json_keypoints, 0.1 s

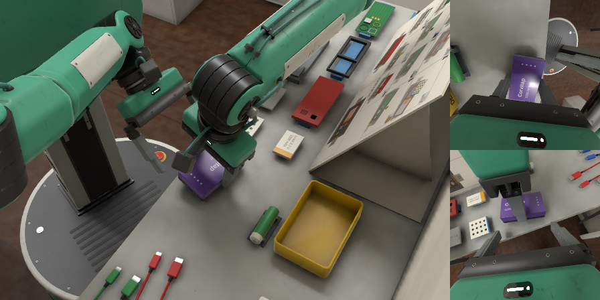R 372 77 33, 66 10 -75, 15 -99 0, 110. L 437 89 33, -21 -4 -98, -97 -13 21, 59. Camera 861 -170 704, -51 34 -79, 61 79 -5
{"right": {"points": [292.9, 65.3, 122.5, 361.8, 141.6, 32.7, 381.7, 13.1, 32.9]}, "left": {"points": [462.4, 93.2, 150.5, 399.4, 83.4, 41.5, 475.5, 94.0, 24.9]}}

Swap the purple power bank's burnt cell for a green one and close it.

{"right": {"points": [299.6, 65.9, 118.7, 368.5, 142.2, 28.9, 388.4, 13.7, 29.1]}, "left": {"points": [462.2, 92.7, 150.8, 405.8, 83.8, 40.4, 468.7, 92.6, 26.6]}}
